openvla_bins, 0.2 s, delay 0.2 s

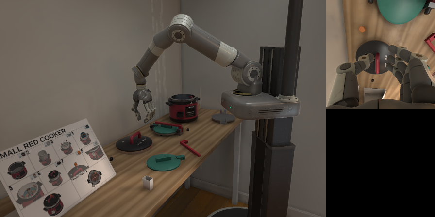R -119 54 1452, 5 96 28, 90 8 -43, 35, tips 0 -30 176, 30 28 178, 0 28 178, -30 29 178. Base. Camera 607, -5 -96 -28

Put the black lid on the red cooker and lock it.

117 140 112 128 127 127 59 128 128 128 128 128 128 128 128 128 128 128 128 128 128 128
